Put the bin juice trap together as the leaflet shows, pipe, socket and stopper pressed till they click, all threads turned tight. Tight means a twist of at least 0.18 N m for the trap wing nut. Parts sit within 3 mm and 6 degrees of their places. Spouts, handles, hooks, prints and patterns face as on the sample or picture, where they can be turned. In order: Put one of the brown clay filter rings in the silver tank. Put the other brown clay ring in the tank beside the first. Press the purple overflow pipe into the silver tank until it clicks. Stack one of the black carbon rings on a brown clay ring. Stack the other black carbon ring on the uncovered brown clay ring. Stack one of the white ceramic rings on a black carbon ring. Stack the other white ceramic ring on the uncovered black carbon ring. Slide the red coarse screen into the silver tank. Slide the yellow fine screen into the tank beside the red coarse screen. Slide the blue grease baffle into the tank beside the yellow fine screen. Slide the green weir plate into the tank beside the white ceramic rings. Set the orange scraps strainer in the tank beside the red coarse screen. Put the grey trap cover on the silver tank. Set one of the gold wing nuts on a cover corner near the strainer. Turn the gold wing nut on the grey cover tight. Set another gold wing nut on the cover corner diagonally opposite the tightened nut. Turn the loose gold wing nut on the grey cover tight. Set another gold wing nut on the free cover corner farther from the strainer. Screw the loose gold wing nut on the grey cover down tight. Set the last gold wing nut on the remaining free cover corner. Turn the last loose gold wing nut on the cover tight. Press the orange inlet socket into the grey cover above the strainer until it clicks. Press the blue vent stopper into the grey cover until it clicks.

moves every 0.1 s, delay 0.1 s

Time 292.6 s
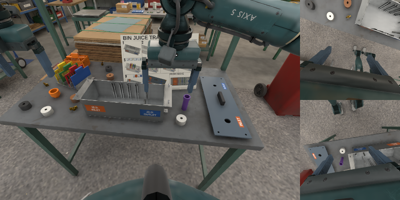C544 R514564326500600500400500504110e584525305 L414557337500600500600500496110e385499268

hold
R500497500 L500497500
R500490500e500490500 L500490500e500491500
R500482500e500482500 L500482500e500482500
R500477500e500478500 L500477500e500478500
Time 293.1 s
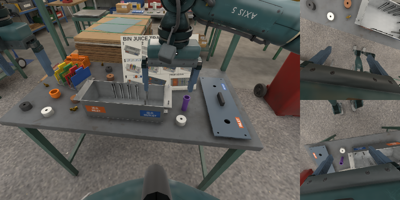C544 R514563326500600500400500504110e584526304 L414557337500600500600500496110e385500268

R500478500e500479500 L500478500e500478500
R500481500e500480500 L500481500e500479500
R500489500e501486500 L500489500e499485500
hold
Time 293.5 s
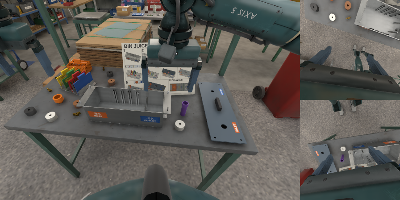C544 R514564326500600500400500504110e584526305 L414557337500600501600500496110e385500268

hold
hold
hold
hold
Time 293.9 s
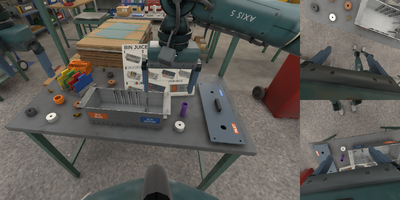C544 R514565326500600500400500504110e584526305 L414558337500600500600500496110e385499268

R510500498500505500500e510495495
R522501497500511500500e522490489
R535501495500518500500e534493483
R544502493500523500500e540499479
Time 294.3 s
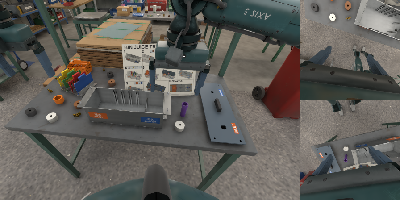C544 R518565325501600500401501511110e589523302 L414557337500600500600500496110e385499268

R548503492500525500500
R549502492500525500500
R550502493499525500500
R549502493499525500500
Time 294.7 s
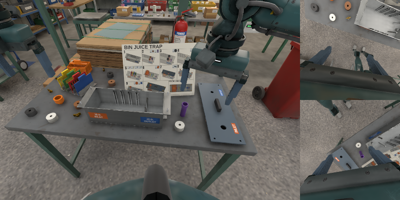C544 R539566322500600500411500546110e606524292 L414557337500600500600500496110e385499269

R549503492500525499500
R550503492500526499500
R549502493500525500500
R549502493499525500500e523504463
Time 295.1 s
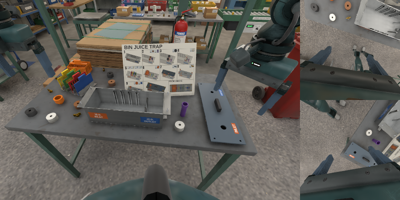C544 R563567318500600500439500580110e621528277 L414557337501600500600500496110e385499269

R548502492499524499500
R544502493500522499500
R534502495500518500500
R523501497500512500500
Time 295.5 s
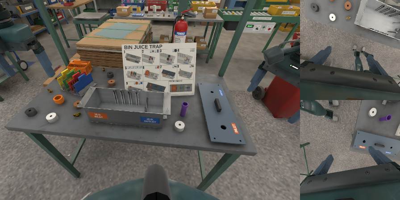C544 R583568314500600500471500596110e630531261 L414557337500600500600500496110e385499269

R511501498500506499500
hold
R500500500
hold
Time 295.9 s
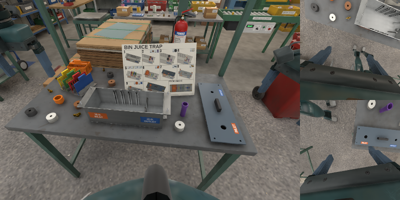C544 R587568314501600500479501598110e632532256 L414557337500600500600500496110e385499269

hold
L501500500
L503501502501500499500
L508503504502501498500
L512504506503502498500
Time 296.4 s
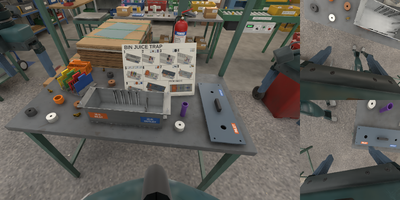C544 R587568314501600500478501598110e631532257 L415558337501600502600499496110e385499269

L516504507504502497500
L519505509505503496500
L521506511506503496500
L522507513508504496500
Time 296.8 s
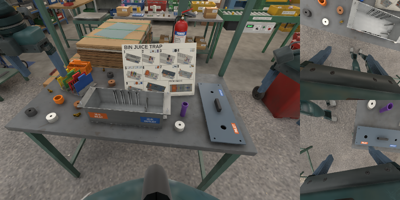C544 R587568314501600500478501598110e631532257 L422560341506600508600494492110e386499270

L522507514510505497500
L518506516511507498500e503498503
L512504520514509501500e504496501
L505502523518512505500e502495498
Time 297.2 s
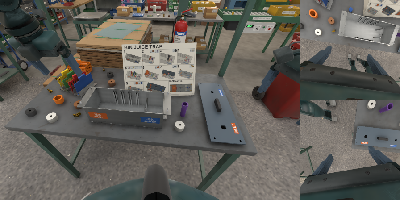C544 R587568314501600500478501598110e631532257 L431563348511597522598493482110e387499273

L497499524521515509500e501494495
L491495525522518512500e501493492
L489491524522520515500e500493490
L491488521522522517500e500492489
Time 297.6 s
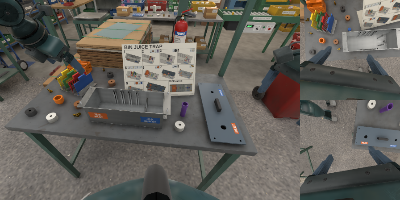C544 R587568314501600499478501598110e631532257 L429561359506587549590517460110e388497271

L494486517522524518500e500491488
L498484513522527519500e500491486
L502482508521529520500e499492484
L504477504522531521500e497493481
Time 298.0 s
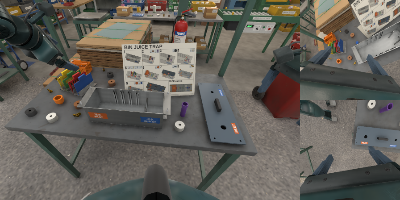C544 R587568314501600500478501598110e631532257 L427555365508568573560555443110e388493266

L502469500524532523500e494495475
L498460495526531524500e490500469
R500500500 L494455491527529524500
L493455487527527524500
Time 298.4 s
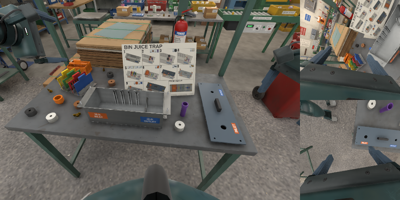C544 R587568314501600499478501598110e631532257 L428540364526543586508588454110e385491255

L494461482527525525500
L497468477527525526500
L501476472527525528500
L503484469527525529500
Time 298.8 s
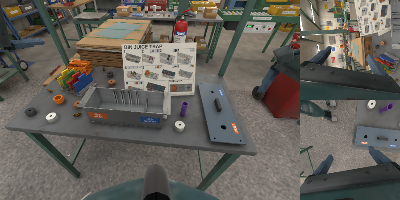C544 R587568314501600499478501598110e631532257 L426524356548521585462592499110e379496240

L506492466527525528500e485528478
L508500465526525528500e486530482
L509509464525525529500e489528486
L509516464525525530500e491527490
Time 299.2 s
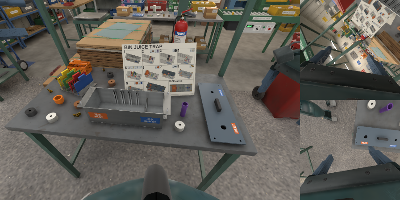C544 R587568314501600500478501598110e631532257 L429522341570515570437558551110e373507230

L510521465524526529500e491528493
L508526466523527528500e492527497
L506530468522527528500e493525500
L504533471521527528500e494523504
